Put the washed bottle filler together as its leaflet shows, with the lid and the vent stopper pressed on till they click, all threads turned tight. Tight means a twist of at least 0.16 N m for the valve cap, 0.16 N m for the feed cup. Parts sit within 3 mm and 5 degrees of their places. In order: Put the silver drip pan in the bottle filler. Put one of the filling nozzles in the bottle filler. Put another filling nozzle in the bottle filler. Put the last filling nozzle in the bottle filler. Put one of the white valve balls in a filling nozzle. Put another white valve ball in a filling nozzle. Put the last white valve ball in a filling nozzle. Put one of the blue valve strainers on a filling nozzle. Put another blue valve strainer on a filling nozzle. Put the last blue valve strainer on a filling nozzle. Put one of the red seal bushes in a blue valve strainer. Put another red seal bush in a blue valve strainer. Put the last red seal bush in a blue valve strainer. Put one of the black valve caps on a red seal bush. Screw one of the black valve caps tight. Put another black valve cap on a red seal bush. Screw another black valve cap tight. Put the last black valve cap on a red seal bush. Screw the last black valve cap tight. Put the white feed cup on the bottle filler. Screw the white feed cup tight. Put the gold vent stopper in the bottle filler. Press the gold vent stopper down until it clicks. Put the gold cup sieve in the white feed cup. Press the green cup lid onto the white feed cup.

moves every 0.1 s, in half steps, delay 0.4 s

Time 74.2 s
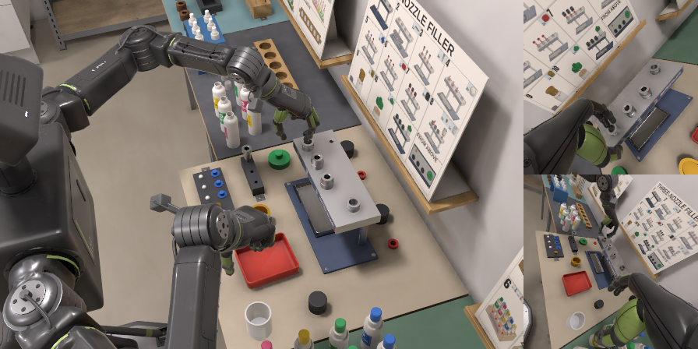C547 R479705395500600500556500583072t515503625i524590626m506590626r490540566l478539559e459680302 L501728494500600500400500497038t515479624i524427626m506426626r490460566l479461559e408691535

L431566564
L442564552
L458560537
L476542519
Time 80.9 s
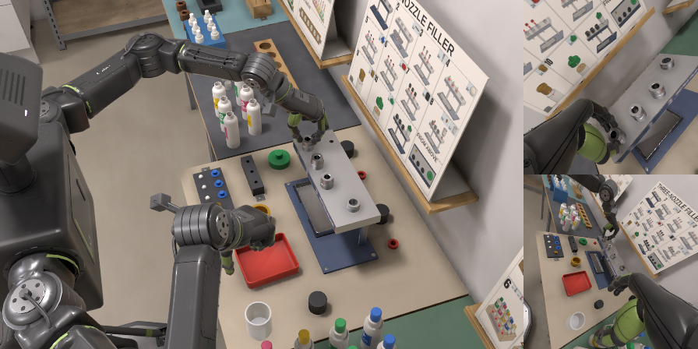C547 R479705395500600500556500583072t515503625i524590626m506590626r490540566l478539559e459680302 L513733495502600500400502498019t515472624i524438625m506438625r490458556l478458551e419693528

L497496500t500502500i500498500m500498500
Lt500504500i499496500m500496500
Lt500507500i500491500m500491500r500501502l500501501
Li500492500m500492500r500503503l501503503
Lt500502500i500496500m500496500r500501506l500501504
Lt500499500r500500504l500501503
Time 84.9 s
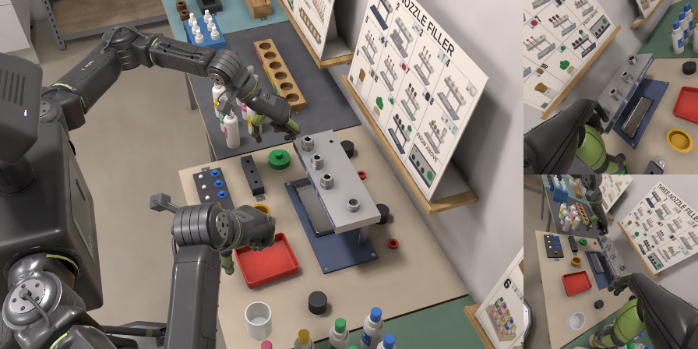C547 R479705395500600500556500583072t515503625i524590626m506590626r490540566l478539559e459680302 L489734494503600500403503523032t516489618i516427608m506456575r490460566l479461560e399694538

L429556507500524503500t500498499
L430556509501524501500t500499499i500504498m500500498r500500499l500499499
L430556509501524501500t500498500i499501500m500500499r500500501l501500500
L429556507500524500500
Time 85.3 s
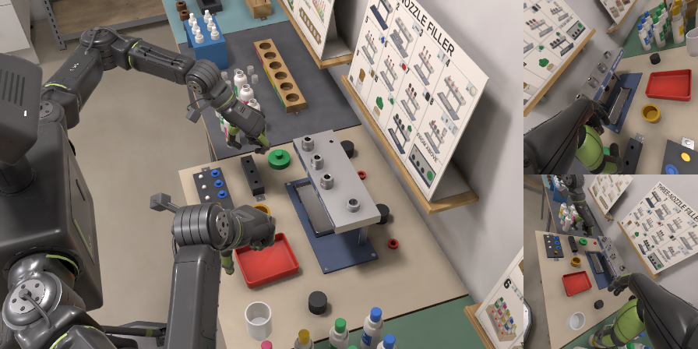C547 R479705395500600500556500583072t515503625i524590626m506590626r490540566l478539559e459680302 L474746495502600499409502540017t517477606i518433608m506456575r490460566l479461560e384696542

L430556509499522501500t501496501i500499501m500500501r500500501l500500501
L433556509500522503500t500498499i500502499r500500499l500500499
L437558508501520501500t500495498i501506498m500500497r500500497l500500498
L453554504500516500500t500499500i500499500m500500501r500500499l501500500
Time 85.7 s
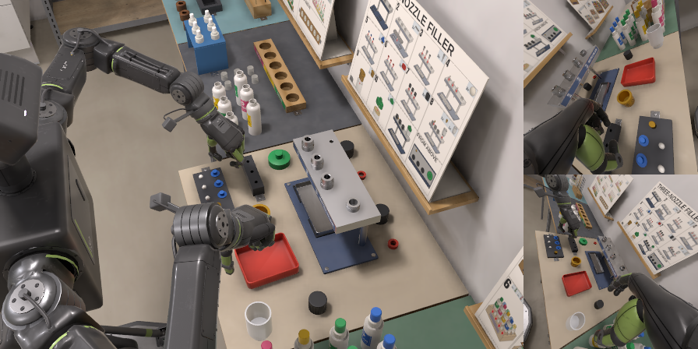C547 R479705395500600500556500583072t515503625i524590626m506590626r490540566l478539559e459680302 L457761497501600500418501558013t517474606i517435608m506456573r490460566l479461560e372697542

L473544503500510500500m500500501r500500501l500500501
L487528501
hold
hold
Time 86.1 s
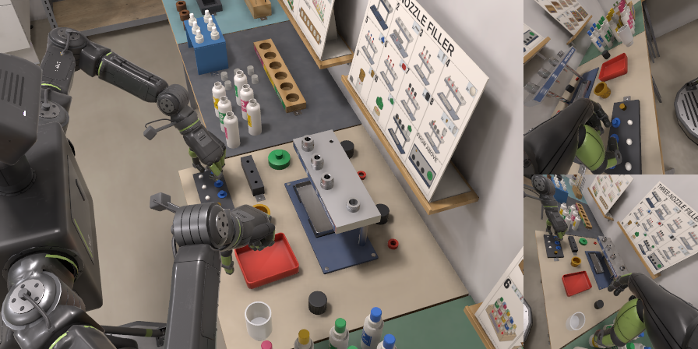C547 R479705395500600500556500583072t515503625i524590626m506590626r490540566l478539559e459680302 L446773499500600500427500568009t517471606i518437607m506457573r490460565l479461559e364696542

hold
hold
hold
L501498499
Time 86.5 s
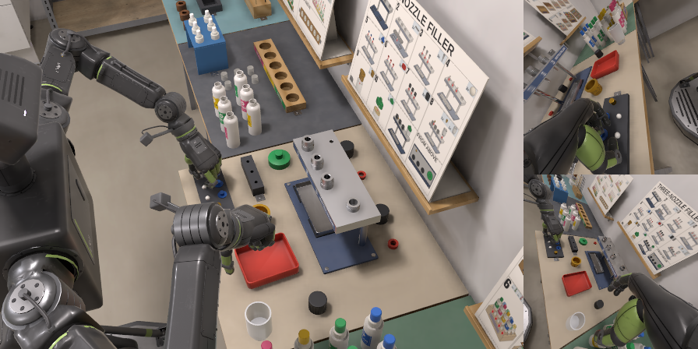C547 R479705395500600500556500583072t515503625i524590626m506590626r490540566l478539559e459680302 L445775499500600500427500569011t517472606i518434607m506457574r490460566l479461560e364697542

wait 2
L499500499
L500512500
L500524503501500499500
L499530501
L499528499
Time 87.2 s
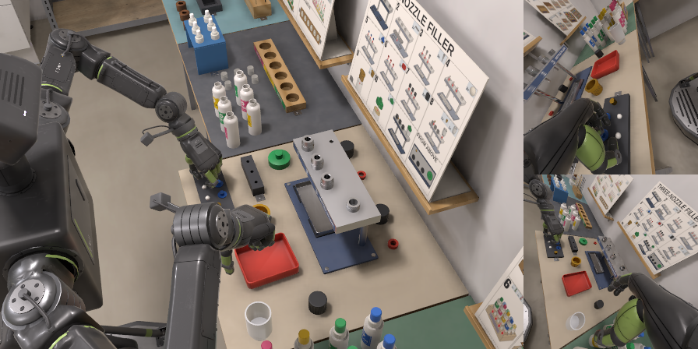C547 R479705395500600500556500583072t515503625i524590626m506590626r490540566l478539559e459680302 L445776499500600500427500569011t517472606i518434607m506457574r490460566l479461560e365697542

L499518499
hold
hold
Lt500495500i500504500
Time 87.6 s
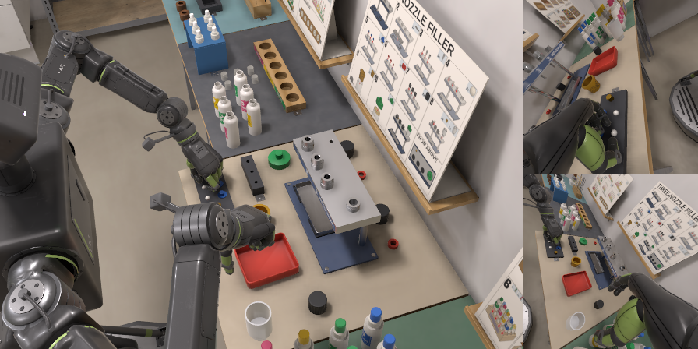C547 R479705395500600500556500583072t515503625i524590626m506590626r490540566l478539559e459680302 L445782500500600500427500569011t517472606i518434607m506457574r490460566l479461560e367699542

hold
L500500500i500505500
Li500504500
Lt500499500i500504501
Lt500499500i500504501
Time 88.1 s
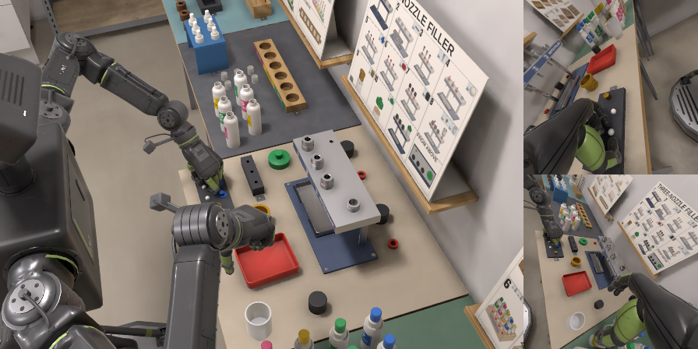C547 R479705395500600500556500583072t515503625i524590626m506590626r490540566l478539559e459680302 L445783500501600500427500569008t517469606i518436607m506457574r490460566l479461560e367700542

Lt500497500i500504500
L497500500t500502500
Lt501499499m500500499r500500499l500500499
Lt501497498i501503498m500500497r500500497l501500497
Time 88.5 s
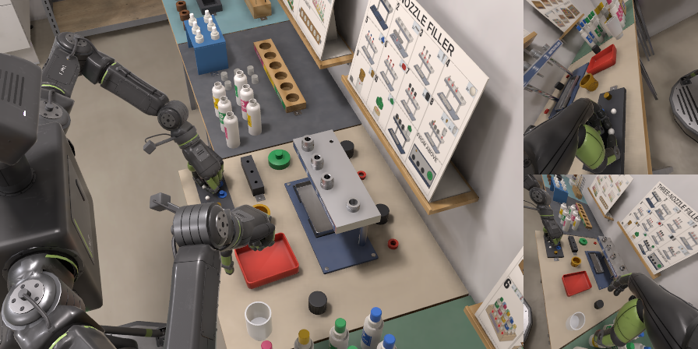C547 R479705395500600500556500583072t515503625i524590626m506590626r490540566l478539559e459680302 L446782500501600500427500569003t517466606i518441608m506457574r490460566l479461560e367700542

hold
Lt500496498i500503498m500500497r500500497l501500497
Lt500497499i500503499m500500497r500500497l500500498
Lt500498500i500502500m500500497r500500497l500500498
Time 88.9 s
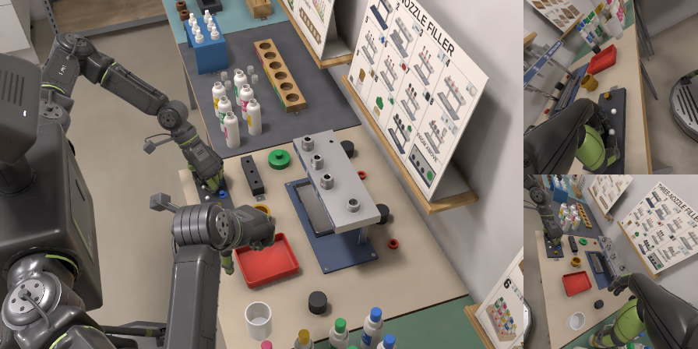C547 R479705395500600500556500583072t515503625i524590626m506590626r490540566l478539559e459680302 L446782500501600500427500569001t518466606i519443608m507457573r490460565l479461558e367700542

Lm500500497r500499498l500499499
Lt500498499m500500499
hold
Lt500497498
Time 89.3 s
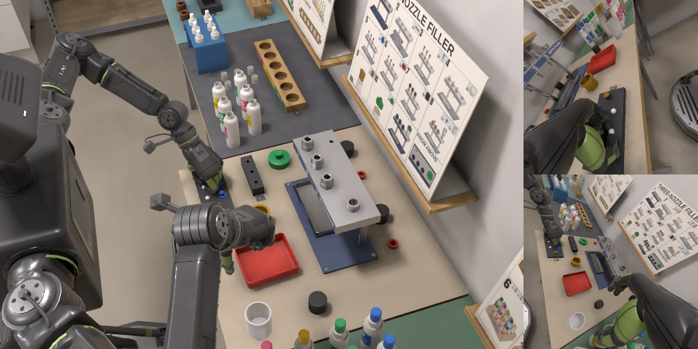C547 R479705395500600500556500583072t515503625i524590626m506590626r490540566l478539559e459680302 L446783500501600500427500569001t517465606i519443607m507456569r490460561l479461556e367700542

L499492499i501503499m500499499r499499499l500499499
L499484499t501496499i501504499m500499498
L501474499t501497499r500499498l500499498
L509464498500498500500t501498500i500502499r500500499l500500499
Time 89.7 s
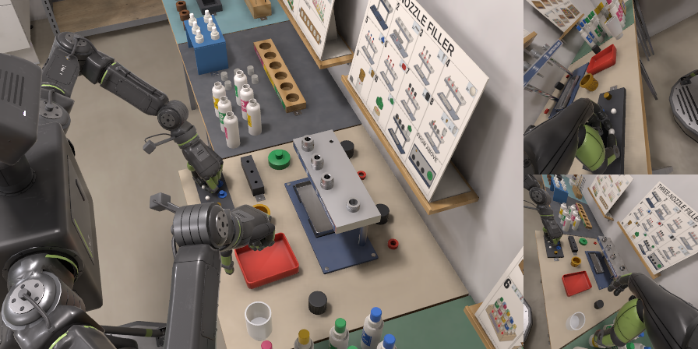C547 R479705395500600500556500583072t515503625i524590626m506590626r490540566l478539559e459680302 L446782500501600500427500569001t517466606i519443608m507456568r490459560l479460555e367700542

L526448493500494500500m500501501r500500501l500501501
L547434487500490500500
L563432484500488500500t500497499m500500502e542496502
L573434483500486500500
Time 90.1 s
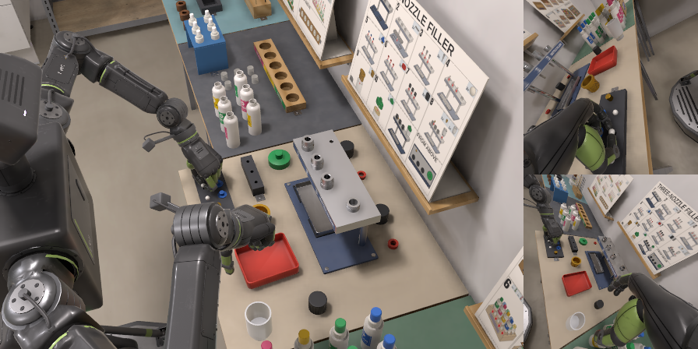C547 R479705395500600500556500583072t515503625i524590626m506590626r490540566l478539559e459680302 L446778500500600500427500568001t518466606i519444608m507455566r490458558l478459553e366698542

L576436483500486500500
L575438482500486500500
L575436482501484499500
L573438480500484500500
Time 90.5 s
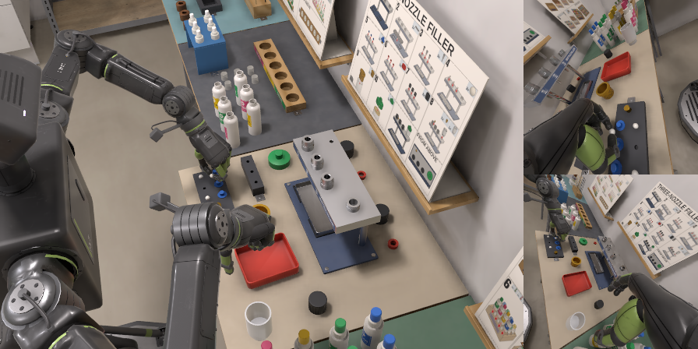C547 R479705395500600500556500583072t515503625i524590626m506590626r490540566l478539559e459680302 L457766497500600500422500563001t518466607i519443608m507456567r490458560l478460554e374698542

L573438480500484500500
L575438482501484499500
L575438482501484499500e575478479
L578440479500484497500
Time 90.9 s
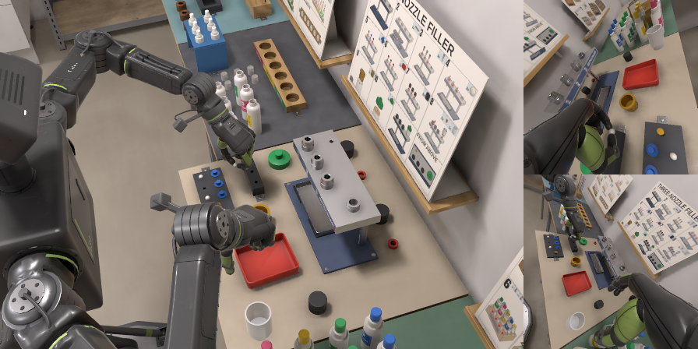C547 R479705395500600500556500583072t515503625i524590626m506590626r490540566l478539559e459680302 L473752493500600500416500553001t517465607i519443608m507456568r490458560l478460554e388698541

L579446478500482497500
L581454476501482499500
L585462472500482500500
L587476471500482500500
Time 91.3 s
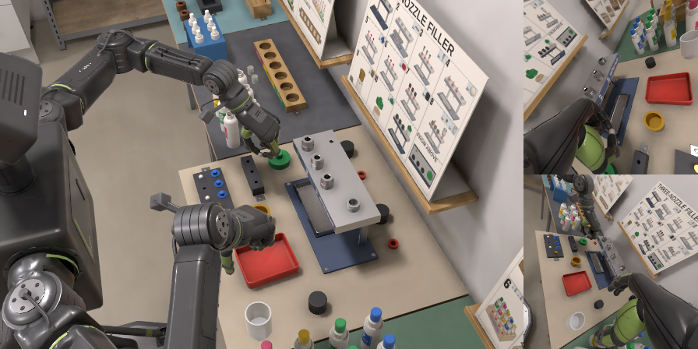C547 R479705395500600500556500583072t515503625i524590626m506590626r490540566l478539559e459680302 L490739489500600500410500543001t517465607i519443608m507456568r490458560l478460554e404694536

L575494473501484499500i500503498l501500500
L556508479501488499500t500497498i500504498m500500499
L530508489t501496498i501504498r500500499l501500499
L509504498500498497500m500500498
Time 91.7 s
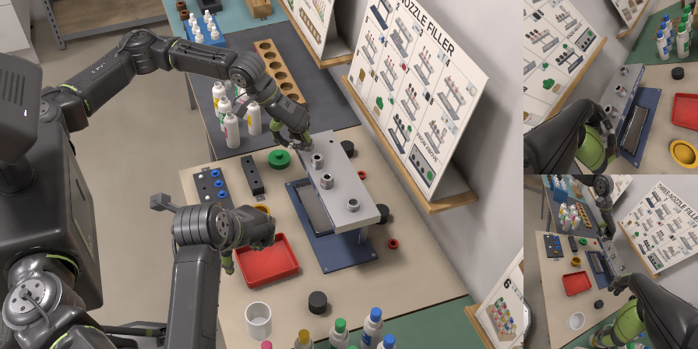C547 R479705395500600500556500583072t515503625i524590626m506590626r490540566l478539559e459680302 L508730484500600500405500531001t517465607i519443608m507456568r490458560l478460554e421692527

Lt500497499
Lt500498499i500503499m499500500
Lm500500501r500500501l500500501
Lm500500502
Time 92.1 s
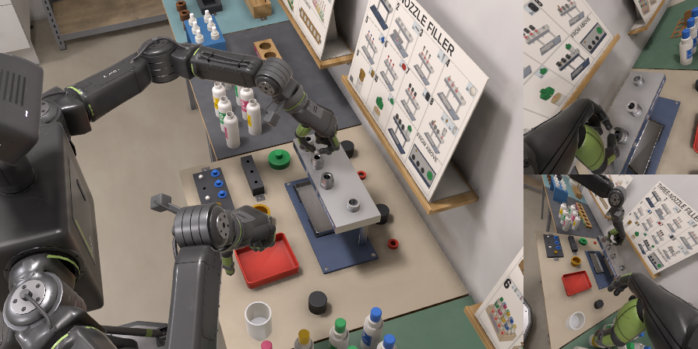C547 R479705395500600500556500583072t515503625i524590626m506590626r490540566l478539559e459680302 L519731480500600501403500524001t518465606i519444608m507456567r490459560l479460554e428692521

hold
L497498503
hold
hold
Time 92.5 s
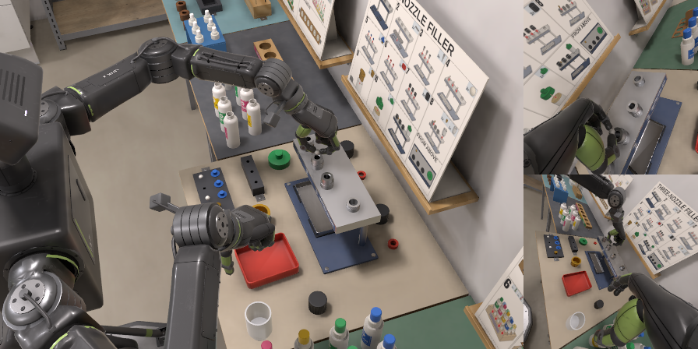C547 R479705395500600500556500583072t515503625i524590626m506590626r490540566l478539559e459680302 L519732480501600501403500523001t517466606i518444608m506456567r490459560l478460554e427692521

L497498500
hold
L497502500
L497506500
L497508500
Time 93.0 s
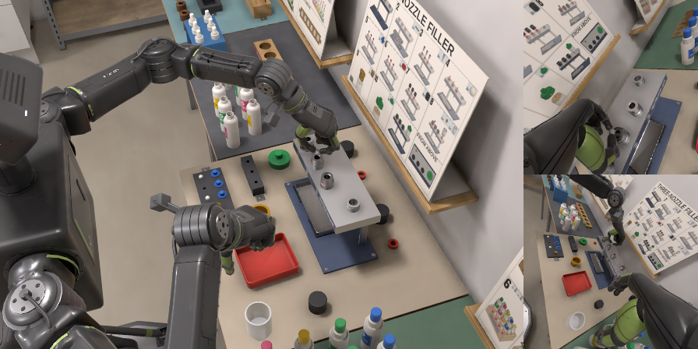C547 R479705395500600500556500583072t515503625i524590626m506590626r490540566l478539559e459680302 L519732480501600501403500524001t517466606i518444608m506456568r490459560l478460555e427692521

L497508500e500498500
L497508500
L499504501
hold
hold
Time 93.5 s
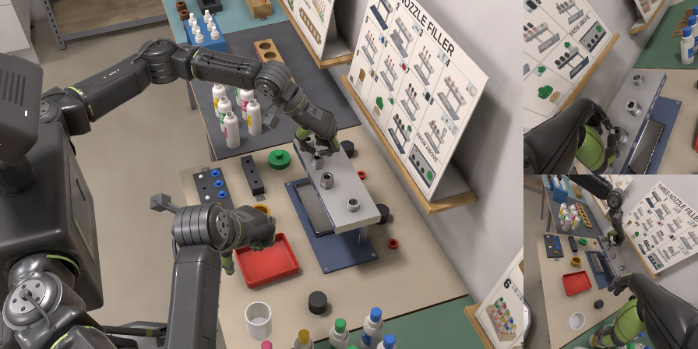C547 R479705395500600500556500583072t515503625i524590626m506590626r490540566l478539559e459680302 L519733480501600501403500523001t517466606i518444608m506456568r490459560l478460555e427693522

L497498500
hold
hold
Lt500499499i500501499
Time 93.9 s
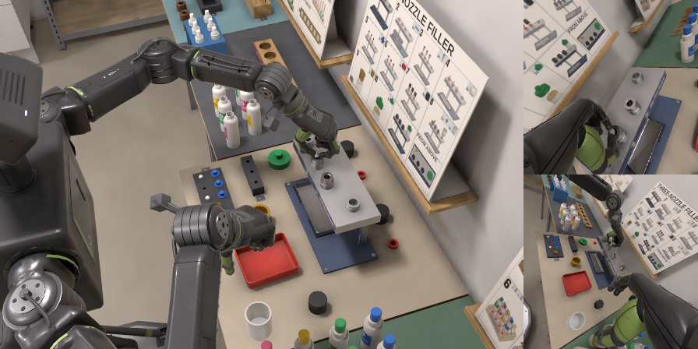C547 R479705395500600500556500583072t515503625i524590626m506590626r490540566l478539559e459680302 L519735480501600501403500523001t517466606i518444608m506456568r490459560l478460555e427693522

Lt501500500i500501500
Lt500502500i500498500
Lt500504500i500496500
Lt499507500i499492500m500500502r500500501l500500501
Lt500504500i499493499m500501503r500501503l500501502
Lt500501500i499496499m500501504r500502503l500501504
Li500499500m500500504r500501503l501501503
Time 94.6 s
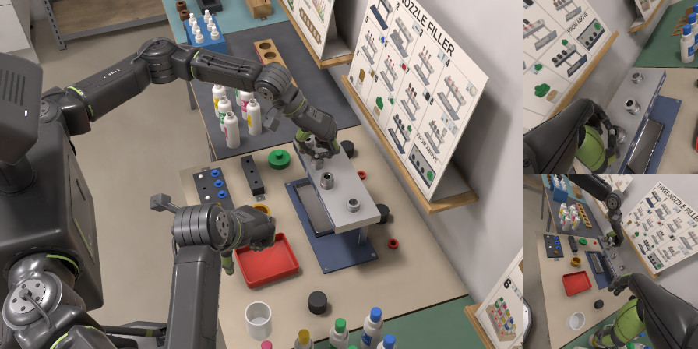C547 R479705395500600500556500583072t515503625i524590626m506590626r490540566l478539559e459680302 L519735480501600501403500523006t518469606i518440608m506456568r490459560l478460555e427693522

L493488501i500499500r500500502
L480470502r500500502l501500501
L453468504m500500501r500500502l500500501
L416488511
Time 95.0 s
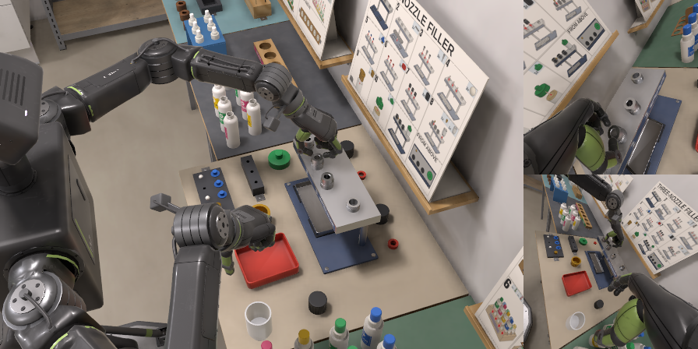C547 R479705395500600500556500583072t515503625i524590626m506590626r490540566l478539559e459680302 L519735480501600501403500523011t517472606i517435608m506457572r490460564l478461558e427693522

L393514515
L387538518
L391558517e415516543
L397568514
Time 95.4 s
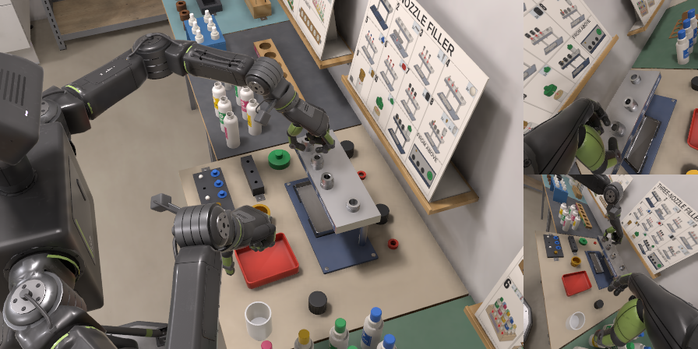C547 R479705395500600500556500583072t515503625i524590626m506590626r490540566l478539559e459680302 L509730481501600501403501523011t517471606i518434608m506456574r490460566l479461559e420691528

L400572511
L403572512
L402572513
L402570513
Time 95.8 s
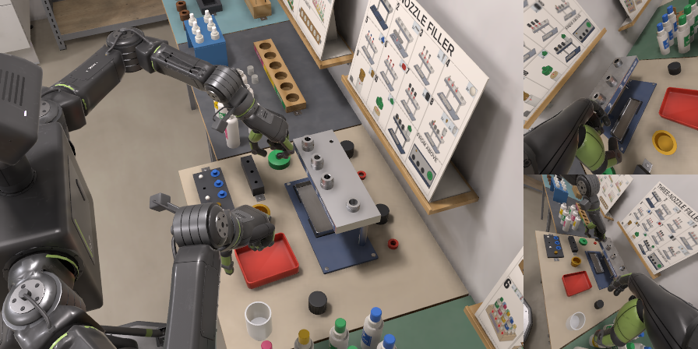C547 R479705395500600500556500583072t515503625i524590626m506590626r490540566l478539559e459680302 L486742485501600501403501523011t517471606i518434608m506456574r490460566l479461559e401695538

L404570513
L406574512
L420572510
L449562506
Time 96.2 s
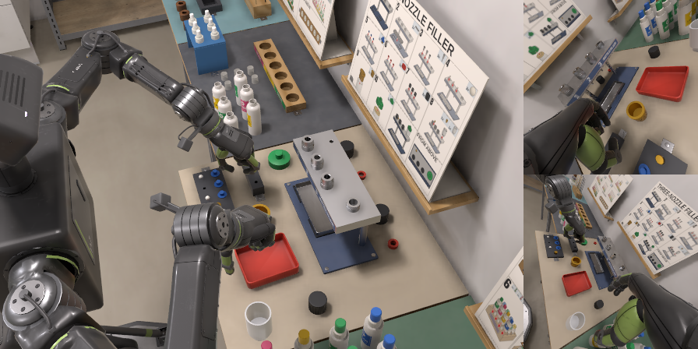C547 R479705395500600500556500583072t515503625i524590626m506590626r490540566l478539559e459680302 L465758488501600501403501523011t517471606i518434608m506456574r490460566l479461559e382699542

L473546503
L489522502
hold
hold
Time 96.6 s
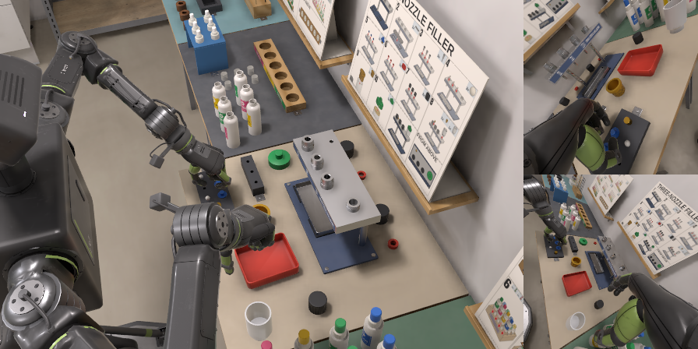C547 R479705395500600500556500583072t515503625i524590626m506590626r490540566l478539559e459680302 L449773490501600501403501523011t517471606i518434608m506456574r490460566l479461559e369700542

hold
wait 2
L501498499
hold
hold
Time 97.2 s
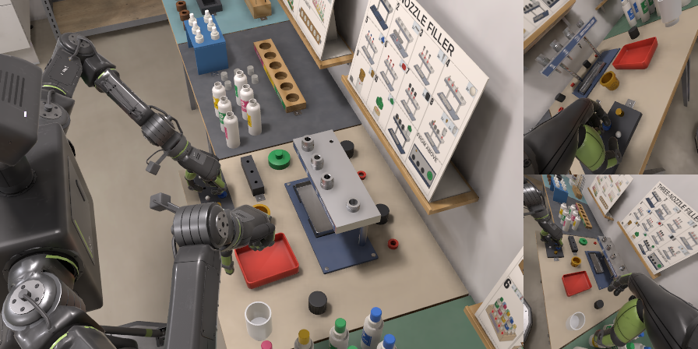C547 R479705395500600500556500583072t515503625i524590626m506590626r490540566l478539559e459680302 L448776491501600501403501523011t517471606i518434608m506456574r490460566l479461559e369700542

hold
L499510499
L496524498
L496530498
L497528500
L499516499
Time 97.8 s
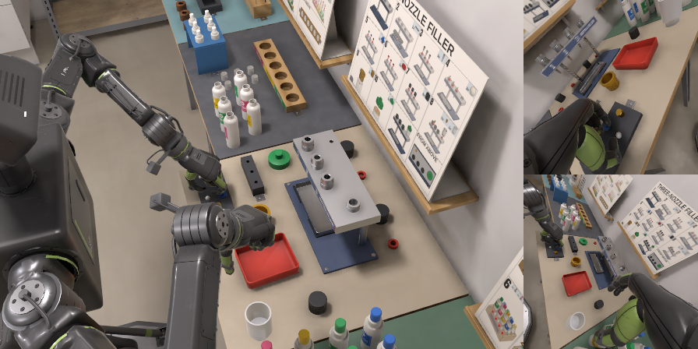C547 R479705395500600500556500583072t515503625i524590626m506590626r490540566l478539559e459680302 L448776491501600501403501523011t517471606i518434608m506456574r490460566l479461559e369701542

hold
hold
Lt500495500i500504501
hold
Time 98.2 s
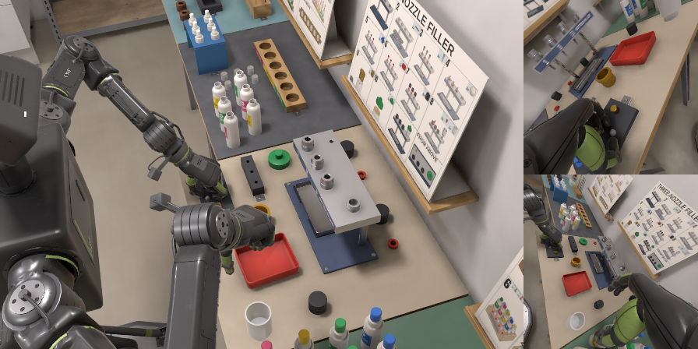C547 R479705395500600500556500583072t515503625i524590626m506590626r490540566l478539559e459680302 L448783491501600500403500523011t517471606i518434607m506456574r490460566l479461559e370703542

Li500505500
L499500501i501505500
Lt500499500i501505500
Lt500499500i500505500
Lt500497500i500505500
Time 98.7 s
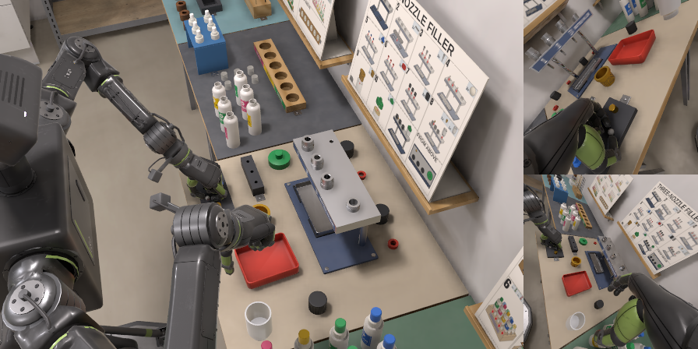C547 R479705395500600500556500583072t515503625i524590626m506590626r490540566l478539559e459680302 L448782490501600500403501523005t517467606i518438608m506456574r490460566l479461559e370703542

Lt500500499i500501499
Lt501498498i501502498m500500497r500500497l501499498
hold
Lt500496498i500504499m500500497r500500497l501500497
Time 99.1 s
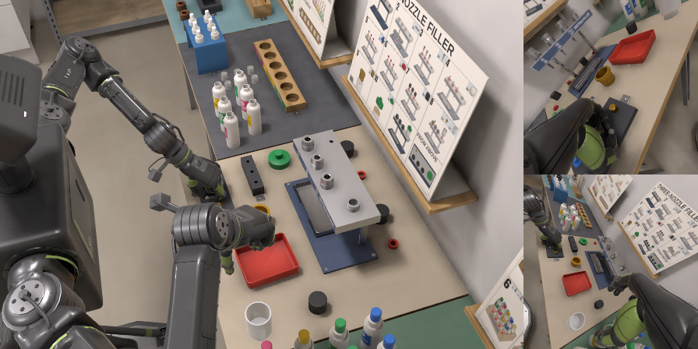C547 R479705395500600500556500583072t515503625i524590626m506590626r490540566l478539559e459680302 L448782490501600500403501523001t517466607i518443608m507456574r490460566l479461559e370703542

Lm500500497r500500497l500500498
Lt500497499m500500497r500500497l500500498
Lm500500497r500500497l500500498
Lm500500497r500499497l500499498
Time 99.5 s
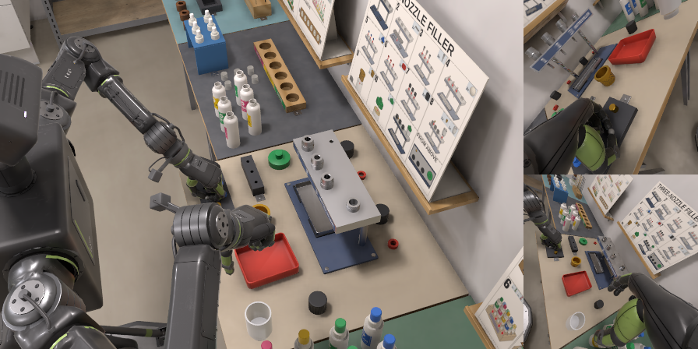C547 R479705395500600500556500583072t515503625i524590626m506590626r490540566l478539559e459680302 L448783491501600501403501523001t518466606i519443607m507456571r490460564l479460558e370703542

Lm500500497l500499498
hold
L499498499
L499492499m500499499r499499499l500499499
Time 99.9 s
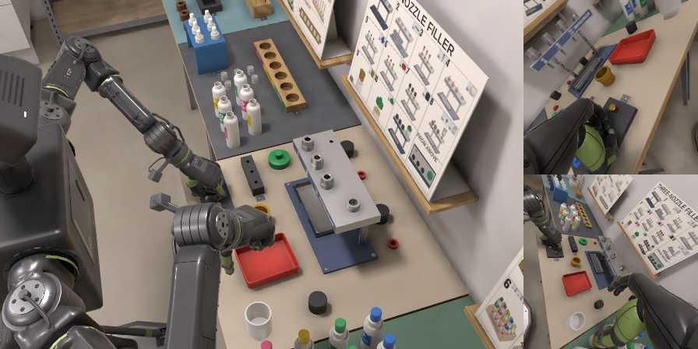C547 R479705395500600500556500583072t515503625i524590626m506590626r490540566l478539559e459680302 L448783491501600501403501523001t517466606i519443607m507456568r490460560l479460555e370703542

L499484499
L501472499e501482501
L510462496e505480503
L533448489e520494501
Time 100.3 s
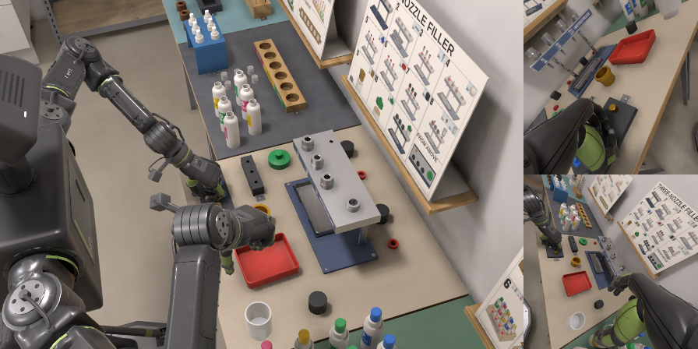C547 R479705395500600500556500583072t515503625i524590626m506590626r490540566l478539559e459680302 L448782490500600501403500523001t517466606i519443608m507456565r490459558l478459553e370703542

L553438482499502501500e540502499
L568436477e558500499
L576438475e571500495
L581442473e580498490
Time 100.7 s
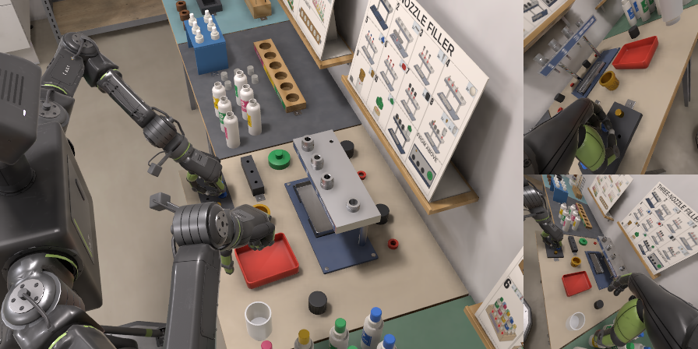C547 R479705395500600500556500583072t515503625i524590626m506590626r490540566l478539559e459680302 L451774490501600501403501523001t518466606i519444608m507455565r490459558l478458552e372700542

L581444473t500496499i501504498r500499499
L581444473
L581442473
L579440475500502500500
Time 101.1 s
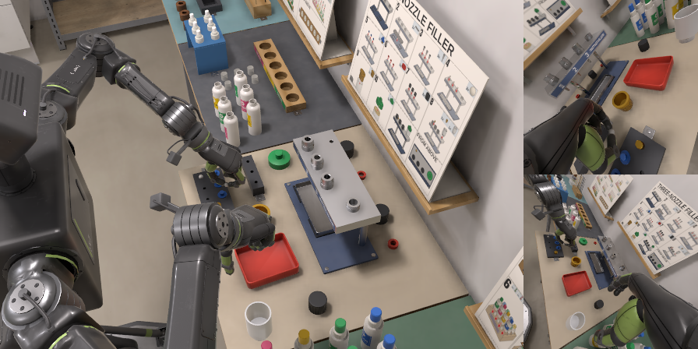C547 R479705395500600500556500583072t515503625i524590626m506590626r490540566l478539559e459680302 L467761484500600500403500524001t518466606i519444608m507455565r490459558l478458552e386700541

L578440476
L576440475
L576440475500500497500
L578438473e565474461
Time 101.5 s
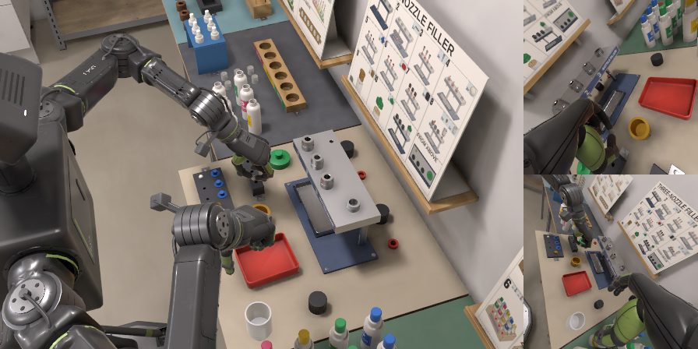C547 R479705395500600500556500583072t515503625i524590626m506590626r490540566l478539559e459680302 L485749479500600500403500525001t517465606i519444608m507455565r490458557l478458552e404698536

L578442473e566472454
L582454469501498499500e571474444
L584470468
L574490469501498499500
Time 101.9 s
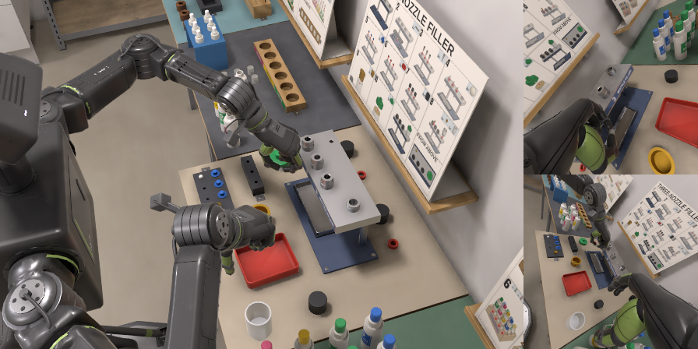C547 R479705395500600500556500583072t515503625i524590626m506590626r490540566l478539559e459680302 L502737473500600500403500525001t517465606i519444608m507455565r490458557l478458552e419694528

L557506473
L531512486
L509506498
hold
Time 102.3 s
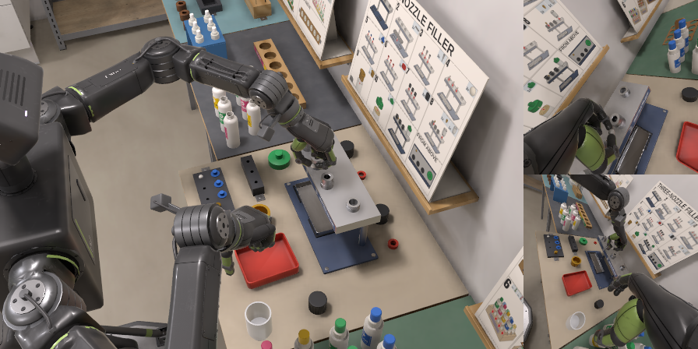C547 R479705395500600500556500583072t515503625i524590626m506590626r490540566l478539559e459680302 L521730465500600500403499524001t517465606i519444608m507455565r490458557l478458552e433690516

hold
hold
hold
hold
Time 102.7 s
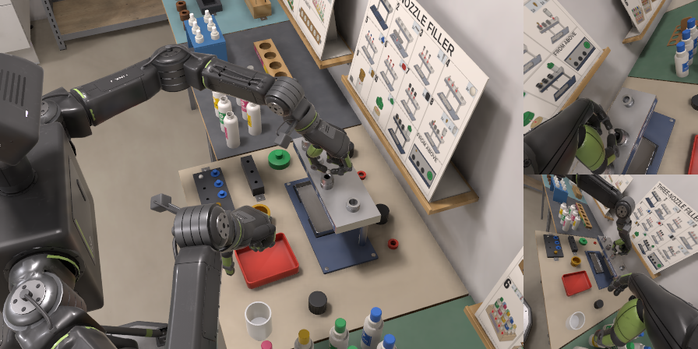C547 R479705395500600500556500583072t515503625i524590626m506590626r490540566l478539559e459680302 L524732464500600500403500524001t517465606i519444608m507455565r490458557l478458552e436691512

L496498501
L494498503
hold
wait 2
L499502501
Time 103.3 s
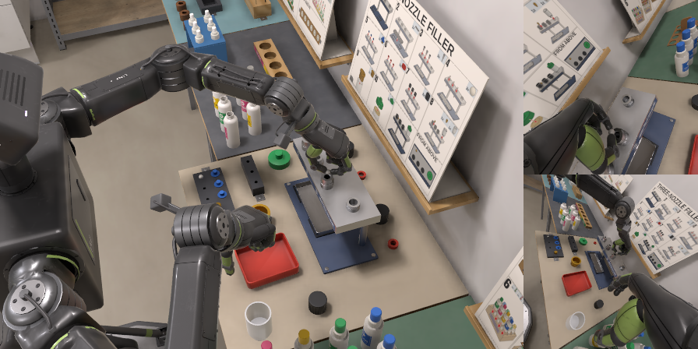C547 R479705395500600500556500583072t515503625i524590626m506590626r490540566l478539559e459680302 L523732464500600501403500524001t517465606i519444608m507455565r490458557l478458552e436691512

L499506501
L497508500
L496508501
L496506501
L499504501
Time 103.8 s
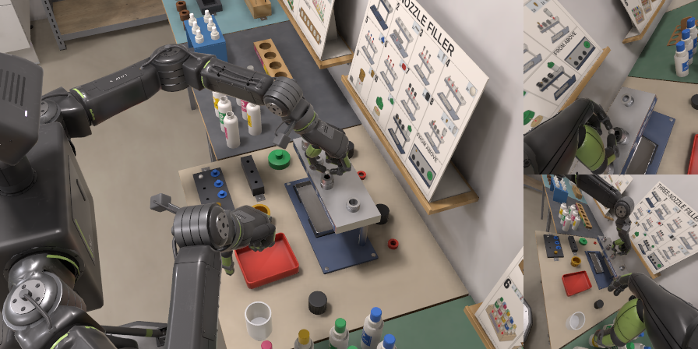C547 R479705395500600500556500583072t515503625i524590626m506590626r490540566l478539559e459680302 L523732465500600500403500524001t517465606i519444608m507455565r490458557l478458552e435692513

hold
hold
hold
Lt501498499i500502499
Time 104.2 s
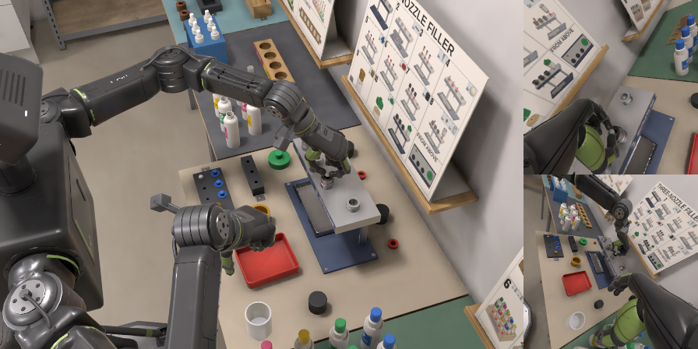C547 R479705395500600500556500583072t515503625i524590626m506590626r490540566l478539559e459680302 L523734464500600500403500524001t517465606i519444608m507455565r490458557l478458552e435692513

Lt501500500i500501500
Lt500502500i500498500
Lt500504500i500496500
Lt499506500i499492500m500501502r500500502l500500502
Lt500504500m500501505l500502503
